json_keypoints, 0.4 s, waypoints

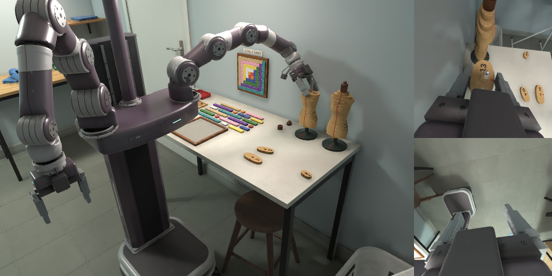R 307 -400 1006, 0 0 -100, 0 -100 0, 94. L 323 715 992, 67 -7 -74, -11 -99 0, 59. Base. Camera 1003 -499 1514, -67 56 -49, 67 74 -6
{"right": {"points": [306.9, -400.3, 1125.6, 306.7, -343.2, 1005.6, 306.7, -457.2, 1005.6]}, "left": {"points": [242.7, 723.0, 1081.0, 318.7, 675.6, 992.0, 327.1, 754.3, 992.3]}, "base": [0.0, 0.0, 0.000]}

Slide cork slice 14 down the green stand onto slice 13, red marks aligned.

{"right": {"points": [306.9, -399.5, 1125.9, 306.8, -342.4, 1006.0, 306.8, -456.4, 1005.8]}, "left": {"points": [216.6, 720.6, 1104.8, 293.6, 676.9, 1016.1, 301.2, 748.4, 1016.7]}, "base": [0.7, 0.0, 0.000]}
